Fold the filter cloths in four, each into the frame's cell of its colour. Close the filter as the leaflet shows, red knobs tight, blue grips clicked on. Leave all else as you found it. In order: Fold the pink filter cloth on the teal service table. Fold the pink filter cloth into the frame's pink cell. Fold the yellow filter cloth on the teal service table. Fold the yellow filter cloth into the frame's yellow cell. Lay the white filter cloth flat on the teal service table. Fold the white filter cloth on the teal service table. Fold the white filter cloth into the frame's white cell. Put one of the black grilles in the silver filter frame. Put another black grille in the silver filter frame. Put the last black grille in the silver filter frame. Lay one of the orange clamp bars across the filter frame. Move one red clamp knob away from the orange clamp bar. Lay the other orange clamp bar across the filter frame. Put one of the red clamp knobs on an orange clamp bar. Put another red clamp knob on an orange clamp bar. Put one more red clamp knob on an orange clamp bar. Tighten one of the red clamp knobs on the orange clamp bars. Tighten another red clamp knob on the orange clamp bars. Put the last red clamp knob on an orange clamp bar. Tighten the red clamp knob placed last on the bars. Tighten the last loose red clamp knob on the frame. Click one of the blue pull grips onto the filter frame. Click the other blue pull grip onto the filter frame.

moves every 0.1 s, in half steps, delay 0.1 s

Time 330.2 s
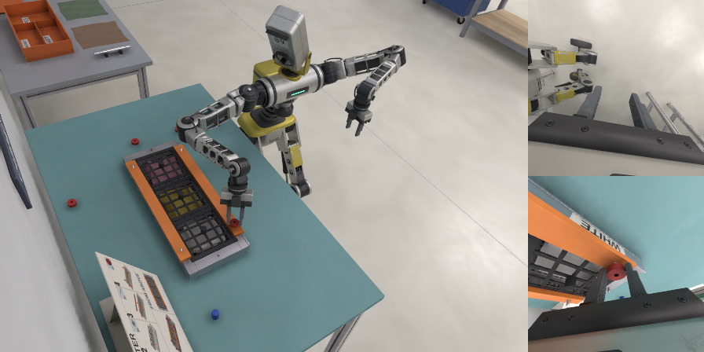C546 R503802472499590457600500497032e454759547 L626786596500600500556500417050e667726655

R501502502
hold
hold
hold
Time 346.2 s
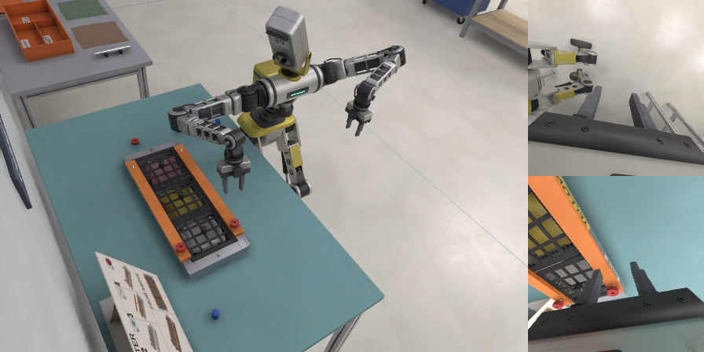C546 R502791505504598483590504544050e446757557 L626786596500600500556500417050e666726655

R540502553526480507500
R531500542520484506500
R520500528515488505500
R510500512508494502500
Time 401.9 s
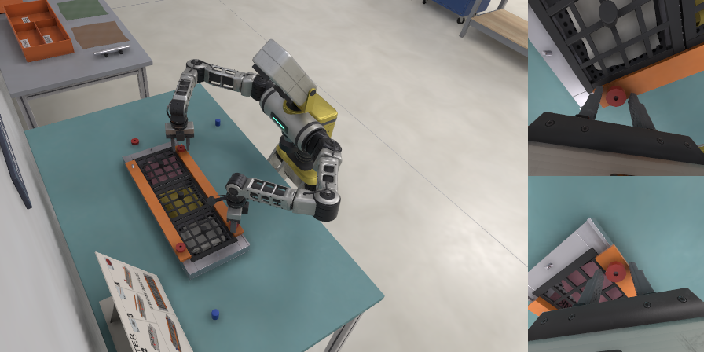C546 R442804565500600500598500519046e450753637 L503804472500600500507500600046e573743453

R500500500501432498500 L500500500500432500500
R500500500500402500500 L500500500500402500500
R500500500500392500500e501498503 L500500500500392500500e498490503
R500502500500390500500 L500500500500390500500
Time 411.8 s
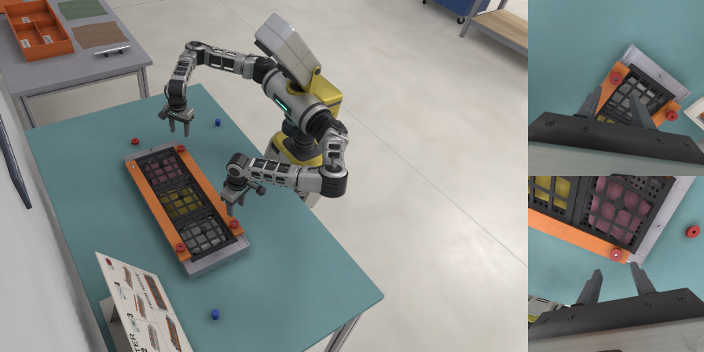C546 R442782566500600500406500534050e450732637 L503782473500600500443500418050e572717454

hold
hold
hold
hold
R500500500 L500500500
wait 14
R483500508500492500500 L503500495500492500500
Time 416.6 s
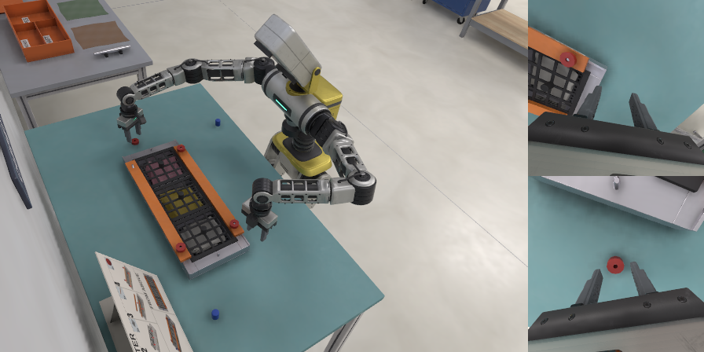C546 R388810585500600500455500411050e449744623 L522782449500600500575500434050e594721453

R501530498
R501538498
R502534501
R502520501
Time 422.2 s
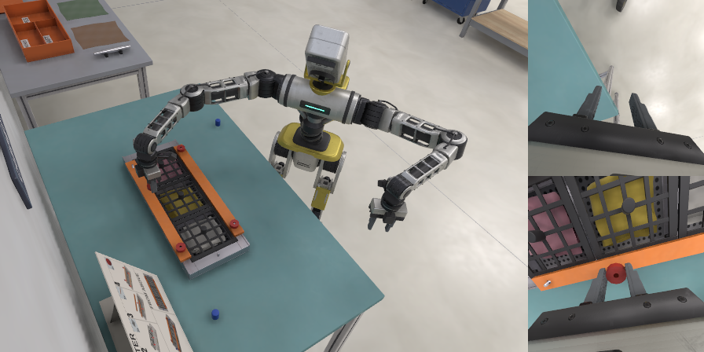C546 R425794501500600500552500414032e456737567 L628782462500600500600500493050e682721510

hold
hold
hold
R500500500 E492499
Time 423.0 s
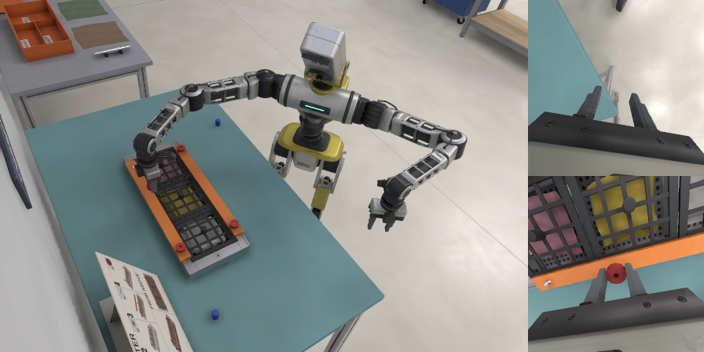C546 R425794502500600500552500414032e455737567 L628782462500600500600500493050e682721509

E381483
E397485
E429490
hold
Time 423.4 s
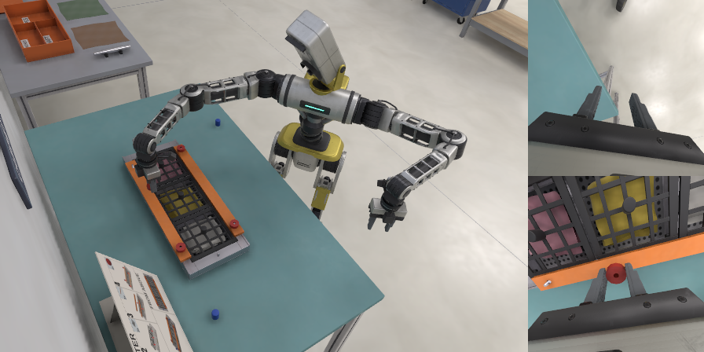C546 R425794502500600500552500414032e455737567 L628782462500600500600500493050e682721509

hold
hold
hold
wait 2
R499500502 L503500499500498500500
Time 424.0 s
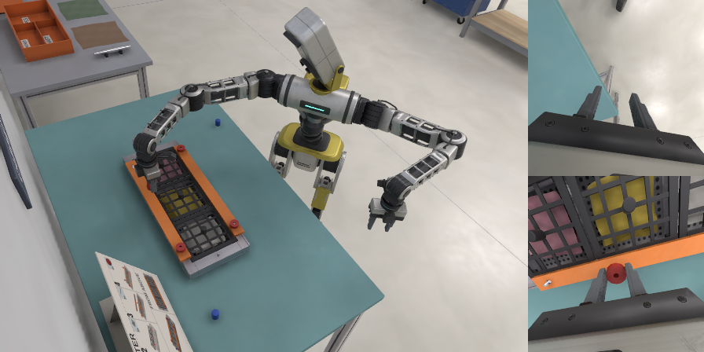C546 R425794502500600500552500414032e455737567 L628782462500600500600500493050e682721509

R492502514 L511500497500490500500
R484504530 L521502496500480500500
R476506544500498500500 L533502493500472500500
R471508552 L542502491500464500500
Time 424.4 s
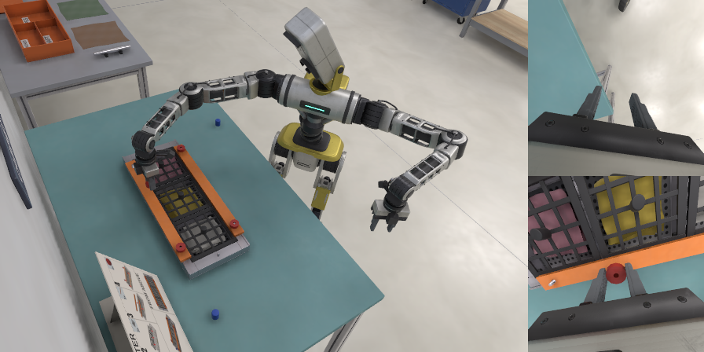C546 R421795507500600500552500415032e454737572 L632782461500600500600500506050e684722511

R471508557 L543504489500462500500
R471508557500498500500 L543504489500462500500
R469508556 L544504490500462500500
R469508556 L544502490500462500500
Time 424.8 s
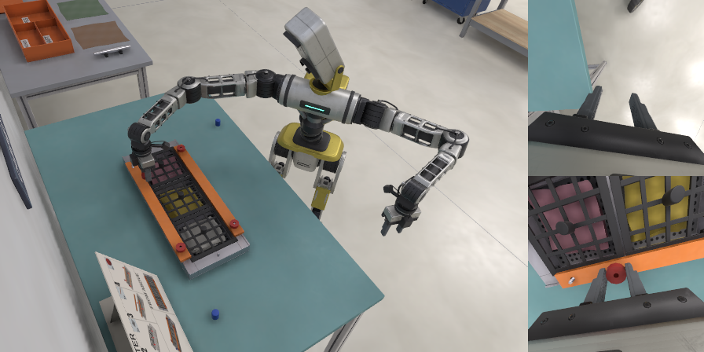C546 R415797520500600500553500415032e451738582 L642783459499600500594501535050e687724515

R469508556501498498500 L543502492500462500500
R469508556 L542502491501462498500
R469508556500498500500 L543504489501462498500
R470508554 L543504489500462500500
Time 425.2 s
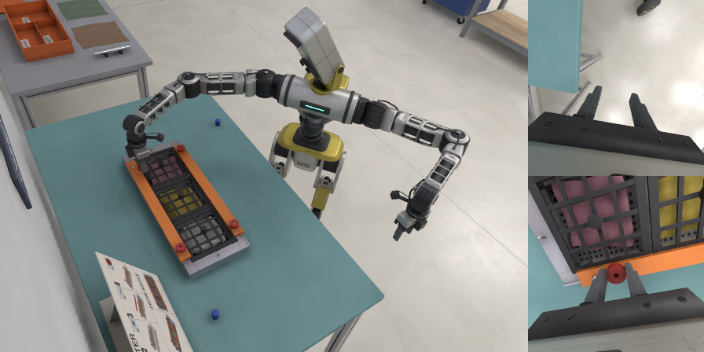C546 R408798532500600500554500416032e450738591 L651784457500600500580500560050e690726517

R477506542 L533502493500470500500
R484504528 L521502496500482500500
R493502512 L509502496498492499500
L503500499
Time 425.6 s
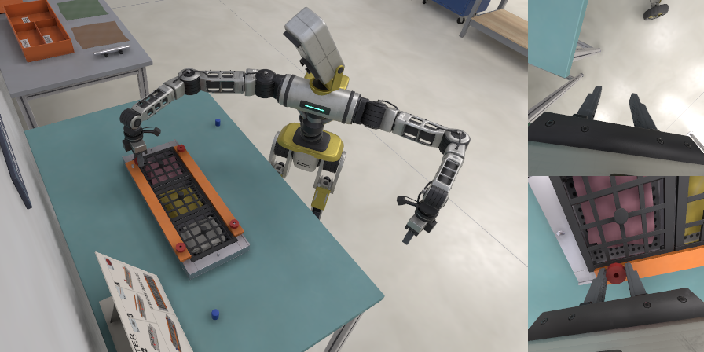C546 R404799539500600500554500416032e450738595 L656784455500600500569500572050e691727519

hold
R500500500 L500500500
hold
R496500500
R490502497
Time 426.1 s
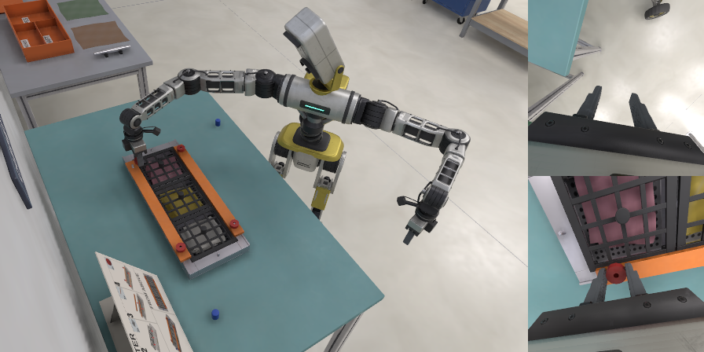C546 R404799539500600500554500416032e450738594 L656784456500600499569501572050e691727519

R484502496
R482502495
R481502497
R481502497
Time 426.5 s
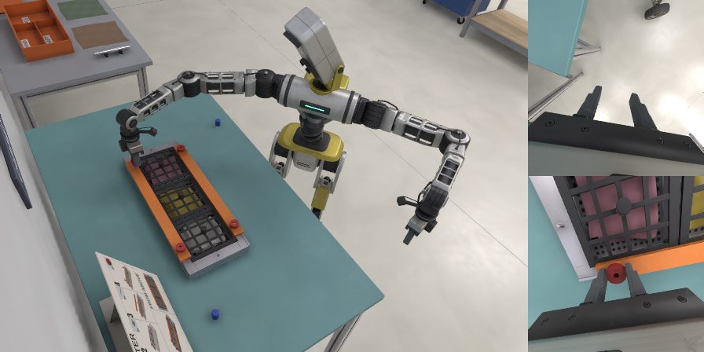C546 R400800538500600500554500416032e450739590 L656784456500600499569500572050e691727519

R486502497
R490502497
hold
hold
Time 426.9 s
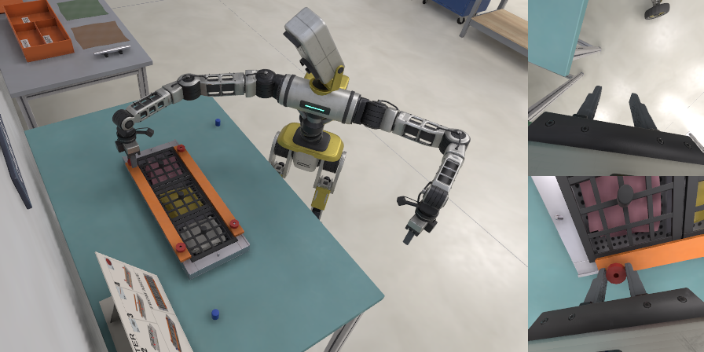C546 R398800537500600500554500416032e450739587 L656784456500600499569500572050e691727519

hold
R499502502
R499506502
R500508500
R499506497
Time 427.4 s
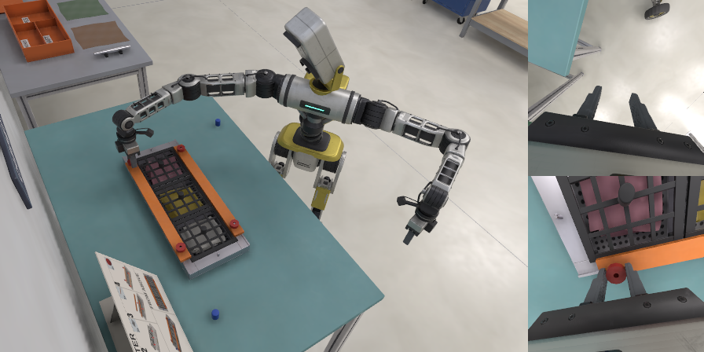C546 R398801537500600500554500416032e450740587 L656784456500600499569500572050e691727519

R498506499
R500506500
hold
hold
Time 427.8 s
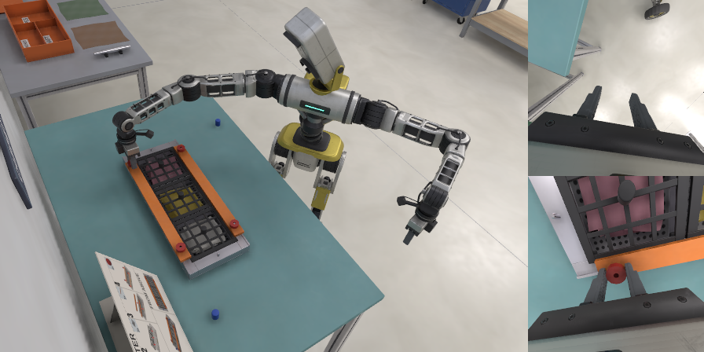C546 R398802537500600500554500416032e450740586 L656784456500600499569500572050e691727519

hold
R500504500
R500506500
R500508500
R500508500
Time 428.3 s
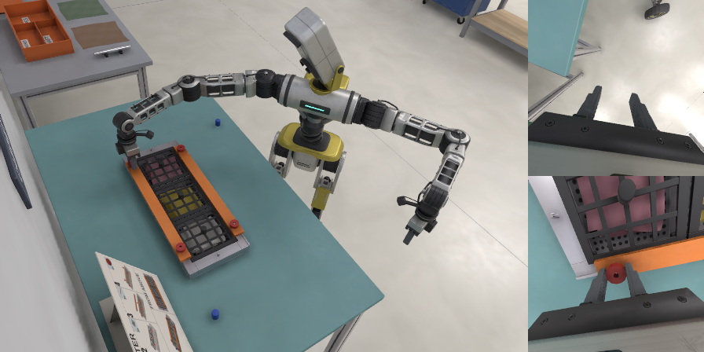C546 R398803537500600500554500416032e450740586 L656784456500600499569501572050e691727519

hold
hold
R500504500500544500500
R500504500500590500500e499494502
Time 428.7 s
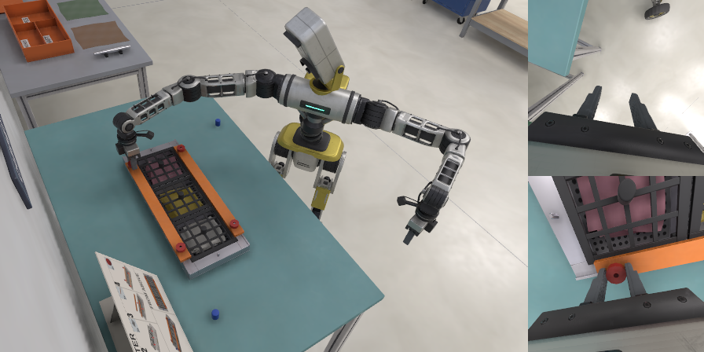C546 R398803537500600500544500410032e450741586 L656784456500600499569501572050e691727519

R499504502500610500500
R499504502500612500500
R499504502500612500500
R499504502500612500500
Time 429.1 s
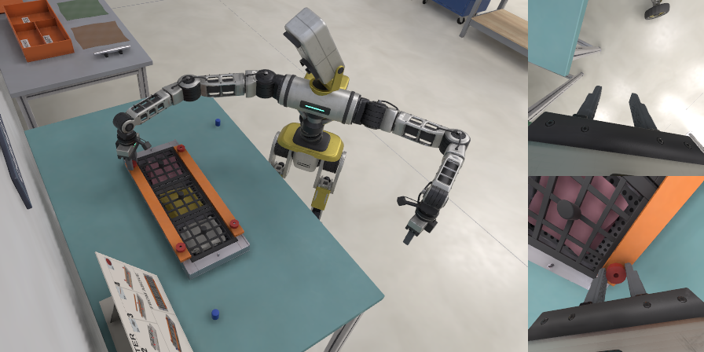C546 R398803537500600500464500407032e450740586 L656784456500600499569501572050e691728519

R499504502500612500500
R498504503500612500500e498496499
R500504504501612498500
R500504504501612498500
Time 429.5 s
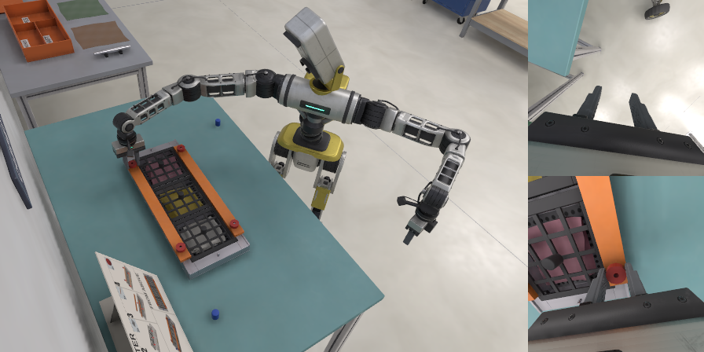C546 R398803537500600500407500463032e450740586 L656784455500600499569501572050e691727519

R500504504501612498500
R500504504501612498500
R502504505501612498500
R503504504501612498500e499496502
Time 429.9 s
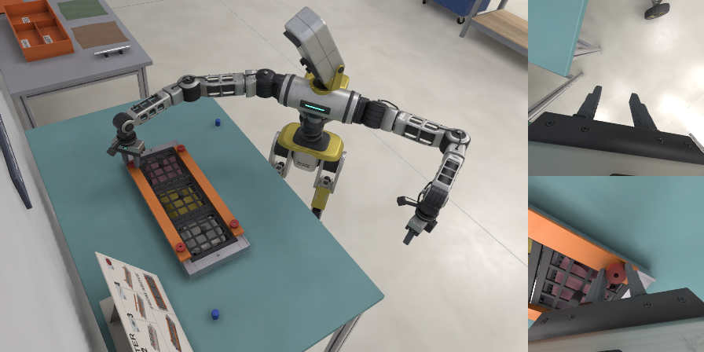C546 R398803537499600500410500543032e450740586 L656784455500600500569500572050e691727519

R503504504501612498500 Le498496499
R503504504501612498500
R503504504501612498500
R503504504501612498500
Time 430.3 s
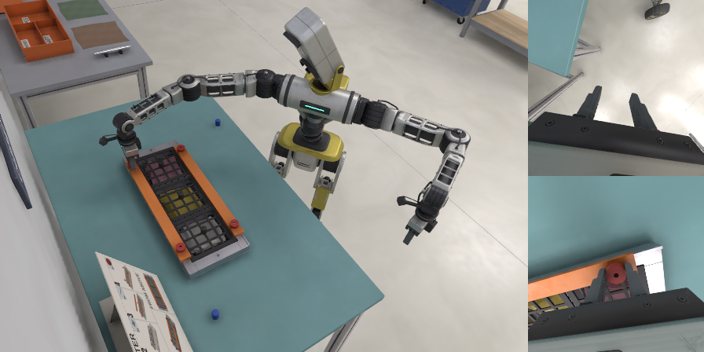C546 R398803537499600500470500596032e450740586 L656784456500600499569501572050e691727519

R503504502501612498500
R503504502499612497500
R503504502499610497500
R503504502501610498500e500496500
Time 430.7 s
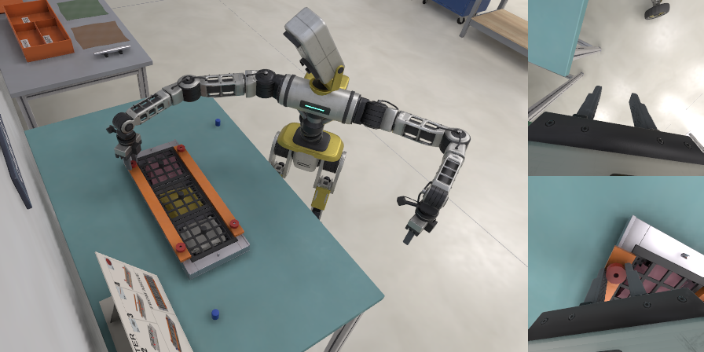C546 R398804537500600500550500587032e450740586 L656784456500600499569501572050e691727519

R504504500500612500500
R503504499500612500500
R503504499501612498500
R503502499500612500500
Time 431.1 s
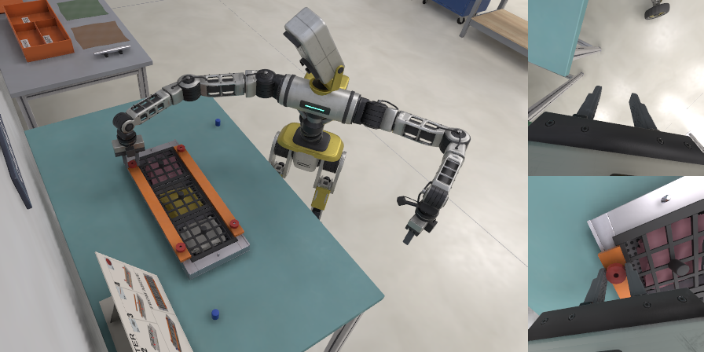C546 R398804537500600500598500522032e450740586 L656784456500600499569501572050e691727519

R503502499500612500500
R501502498500604500500e499496497
R501502498500564500500
R500502500500524500500 L500500500
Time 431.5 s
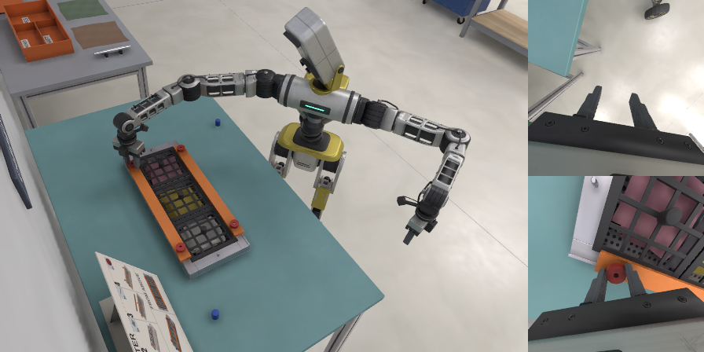C546 R398804537500600500589500455032e450739586 L656784456500600499569501572050e691726519

hold
hold
R500502500500500500514
hold
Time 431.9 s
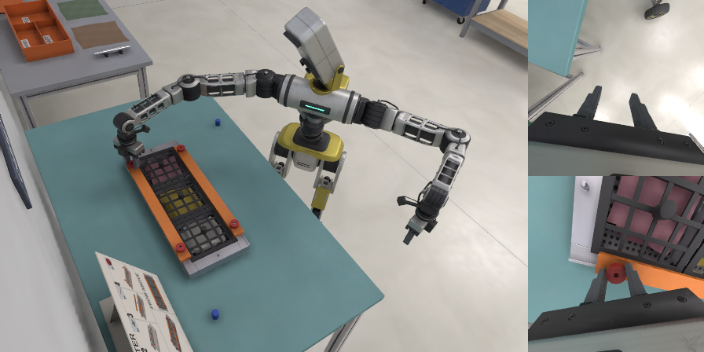C546 R398804537500600500588500453046e450739586 L656784456500600499569500572050e691726519

hold
R500500500
R500500500500492500500
R500500500500454500500
R500500500500414500500
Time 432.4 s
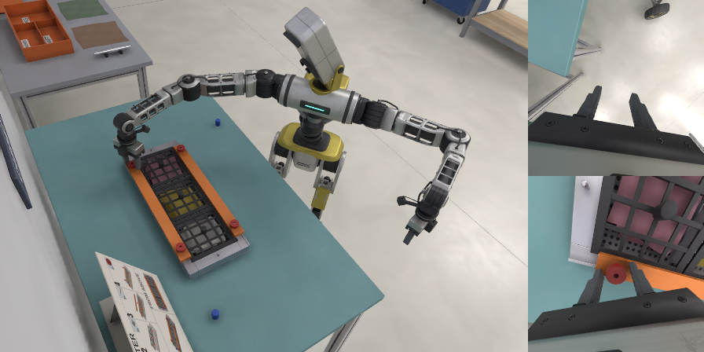C546 R398804537500600500591500459046e450740586 L656784456500600499569501572050e691726519

R500500500500394500500
R500500500500390500500
R500500500498390499500
R500500500500390500500e497494496
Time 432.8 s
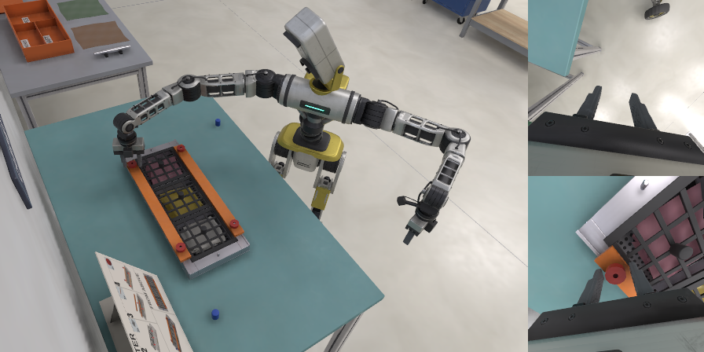C546 R398804537500600500594500535046e450740586 L656784456500600499569501572050e691726519

R500500500500390500500
R501500498500390500500
R500502500500390500500
R500500500500390500500
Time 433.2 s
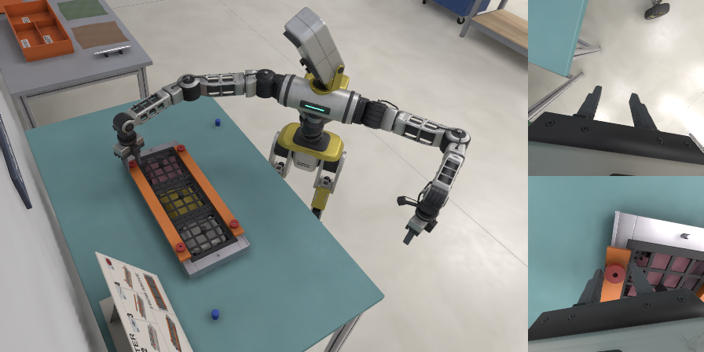C546 R398804537500600500538500592046e450740586 L656784456500600499569501572050e691726519

R500500500500390500500
R500500500500390500500
R500500500500390500500e499494497
R500500500500390500500
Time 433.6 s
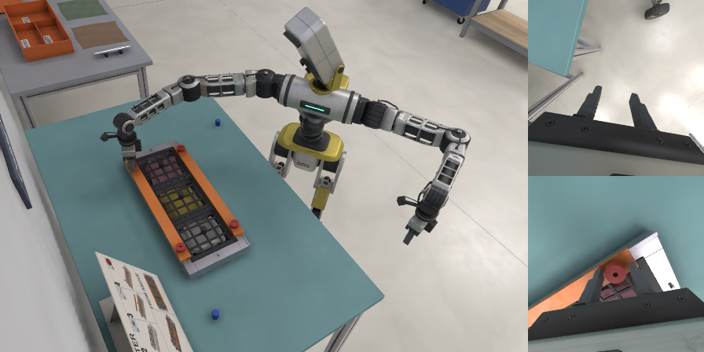C546 R398804537500600500458500591046e450740586 L656784456500600499569500572050e691726519

R500500500500390500500
R500500500500390500500
R500500500500390500500
R500500500500390500500
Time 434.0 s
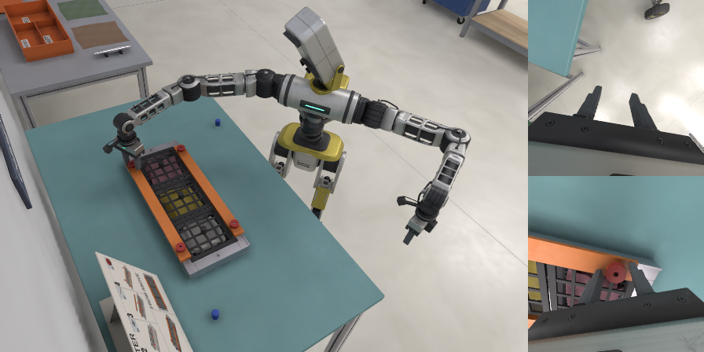C546 R398804537500600500405500531046e450740586 L656784456500600499569500572050e691726519

R500500500500390500500
R500500500500390500500e500496500
R500500500500390500500
R498500499500390500500
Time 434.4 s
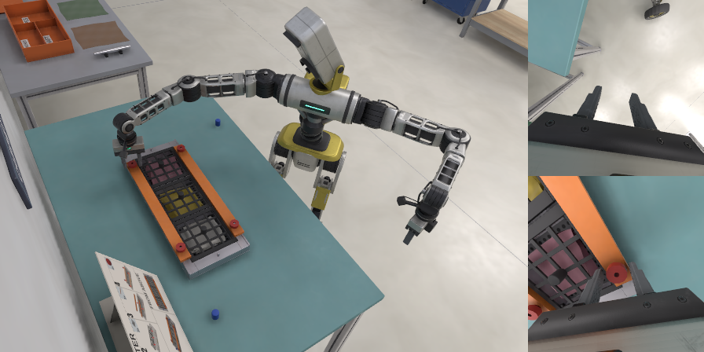C546 R398804537500600500413500451046e450740586 L656784456500600499569500572050e691727519

R500500500500390500500
R500500500498390499500
R499500502498390499500
R500500500499390502500e498494503
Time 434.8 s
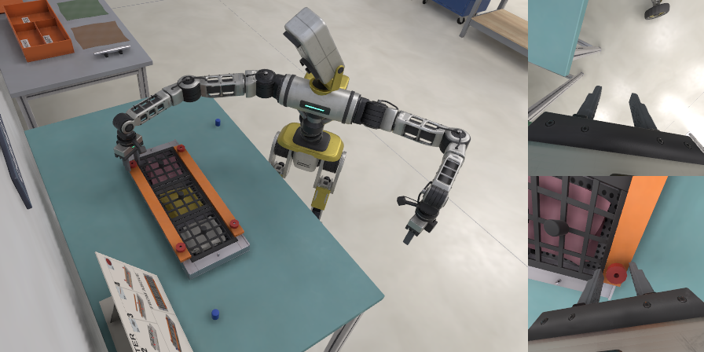C546 R398804537501600500476500403046e451741586 L656784456500600499569501572050e691726519

R500500500499390502500
R500500500500398500500
R500502500500436500500
R500500500500476500500
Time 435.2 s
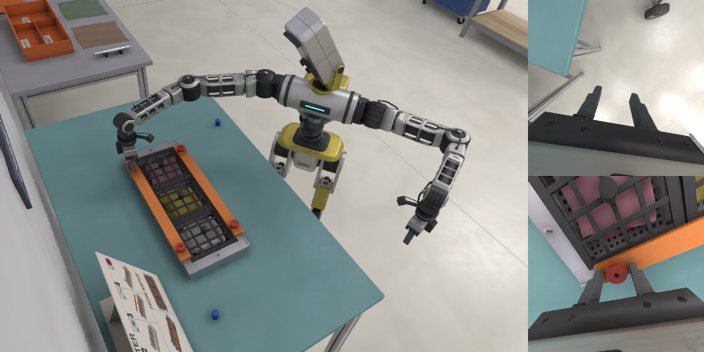C546 R398804537500600500549500413046e450740586 L656784456500600499569501572050e691727519

hold
hold
R500500500500500500474
hold
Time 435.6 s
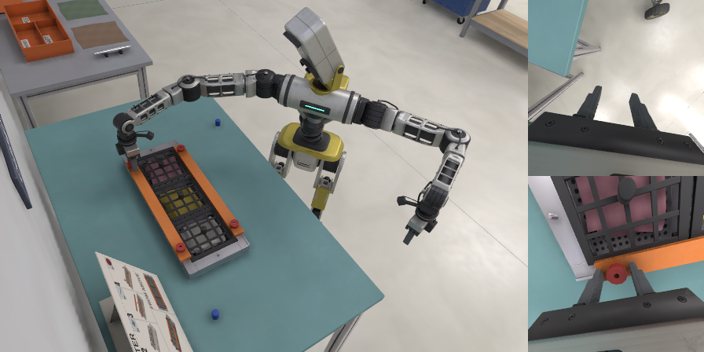C546 R398804537500600500554500416046e450740586 L656784456500600499569501572050e691727519

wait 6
R499500502
hold
hold
R499500502500546500500
R499500502500592500500
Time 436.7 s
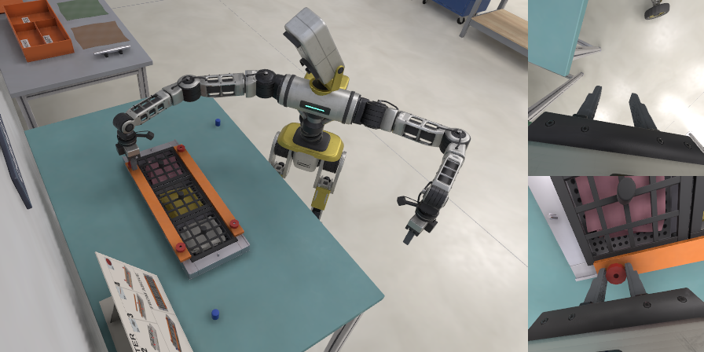C546 R398804537500600500543500409032e450740586 L656784456500600499569500572050e691727519

R499500502500610500500
R498500503500612500500e499494502
R498500503500612500500
R498500503500612500500
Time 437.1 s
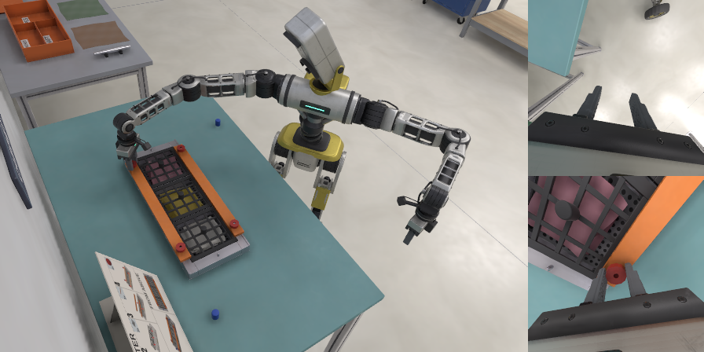C546 R398804537500600500463500407032e450740586 L656784455500600499569500572050e691726519

R498500503502612501500
R498500503503612499500
R500500504501612498500
R499500506500612500500
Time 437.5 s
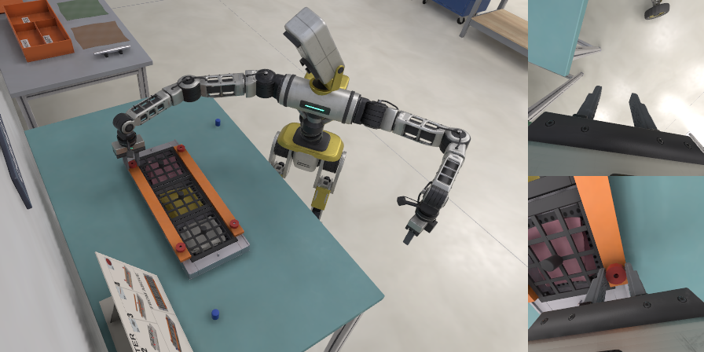C546 R398804537500600499407500464032e450740586 L656784456500600500569500572050e691726519

R499500506501612498500e501494503
R499500506501612498500
R502500505501612498500
R502500505501612498500
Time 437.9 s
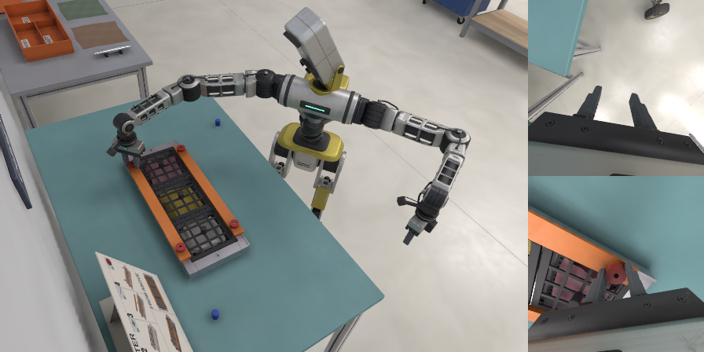C546 R398804537499600499410500544032e450740586 L656784455500600500569500572050e691727519

R502500505501612498500
R502500505501610498500
R502500505501610498500e500494500
R503500504501612498500
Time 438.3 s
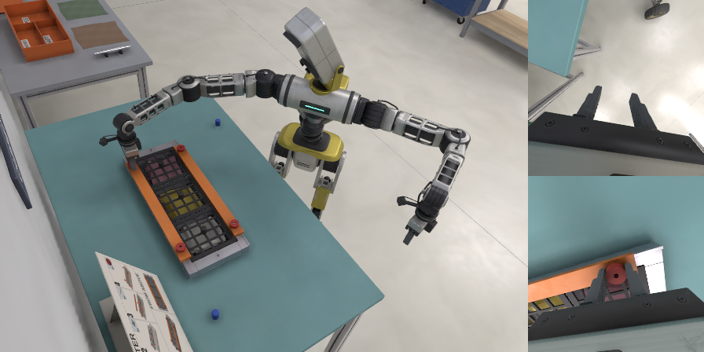C546 R398804537499600500471500596032e450740586 L656784456500600499569500572050e691727519

R503498504501612498500
R503498504499612497500
R503498504499612497500
R503498502501612498500
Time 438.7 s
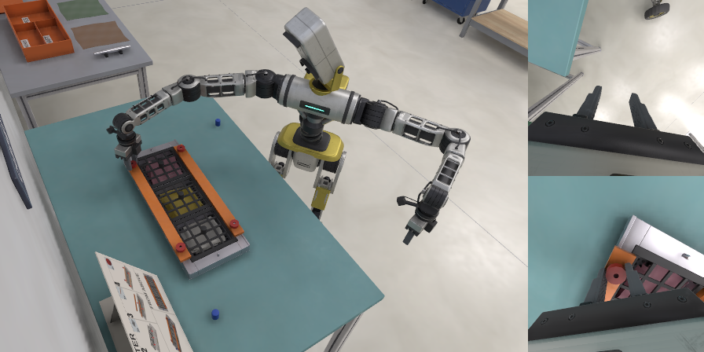C546 R398804537500600500551500586032e450740586 L656784456500600499569500572050e691727519

R503498502500612500500e498494503
R502498501500610500500
R502498501501610498500
R502498501500612500500
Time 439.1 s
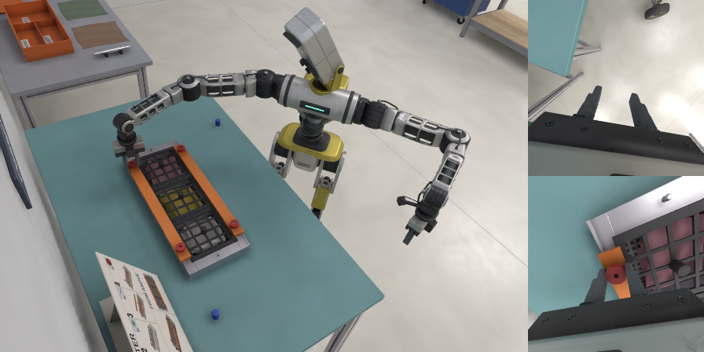C546 R398804537500600500598500522032e450740586 L656784456500600499569500572050e691727519

R502498501500610500500
R500498500501602498500
R500498500500564500500
R500498500500524500500
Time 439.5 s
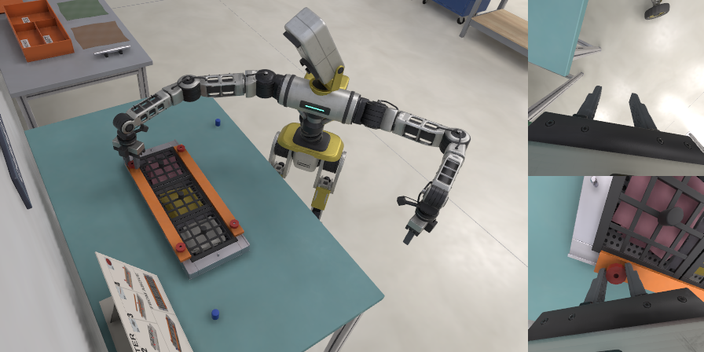C546 R398804537500600500589500455032e450740586 L656784456500600499569500572050e691727519

hold
hold
R499498502500500500514
hold
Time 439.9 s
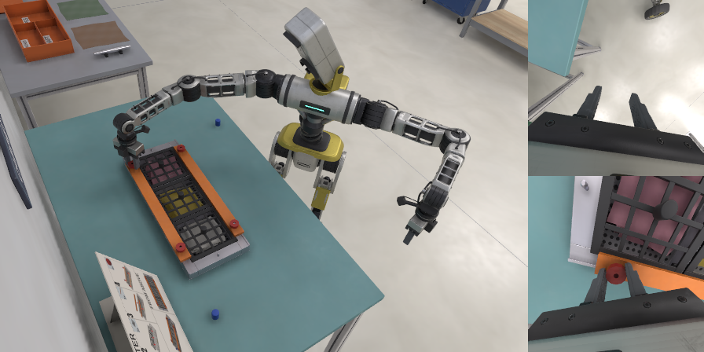C546 R398804537500600500588500453032e450740586 L656784456500600499569500572050e691727519

hold
hold
R501500498500492500500
R501500498500454500500e499494497
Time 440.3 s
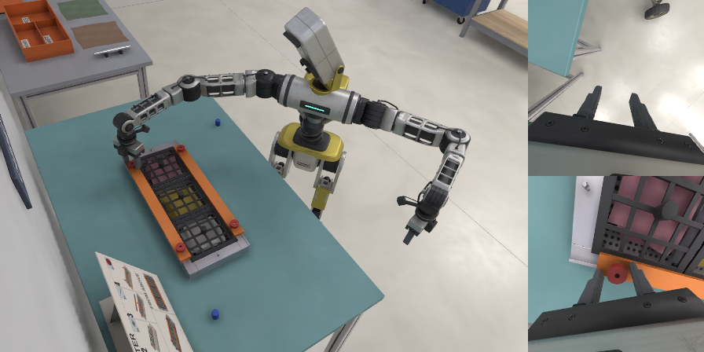C546 R398804538500600500589500455046e450740586 L656784456500600499569500572050e691727519

R501500498500414500500
R500500500500394500500
R502502501500390500500
R499500502500390500500
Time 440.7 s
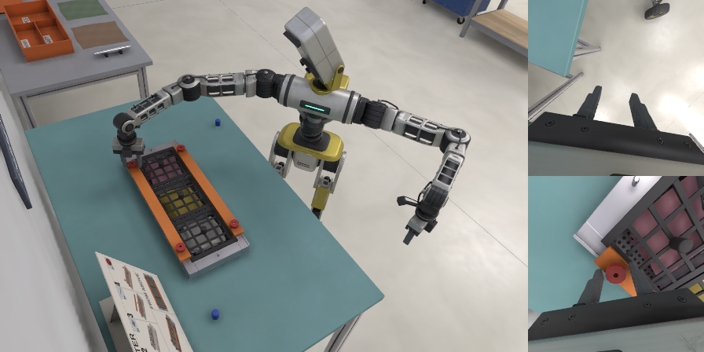C546 R398804538500600500597500525046e450740586 L656784456500600499569500572050e691726519

R500500500500390500500
R500500500500390500500e497496496
R500500500500390500500
R500500500500390500500
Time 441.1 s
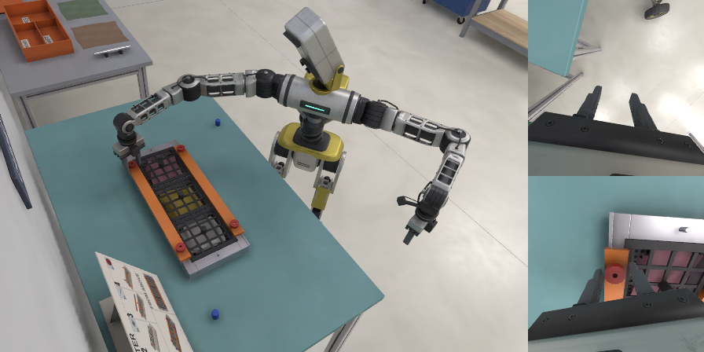C546 R398804537500600500547500588046e450740586 L656784456500600499569500572050e691726519

R500502500500390500500
R500500500500390500500
R500498500500390500500
R500500500500390500500e499496497
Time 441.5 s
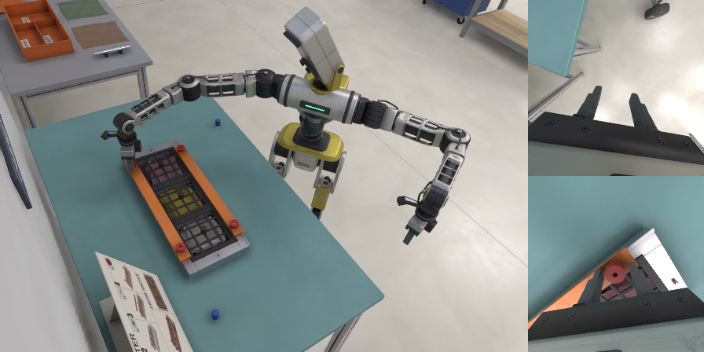C546 R398804538500600500468500595046e450740587 L656784456500600499569501572050e691726519

R500500500500390500500
R500500500500390500500
R499500502500390500500
R500500500500390500500
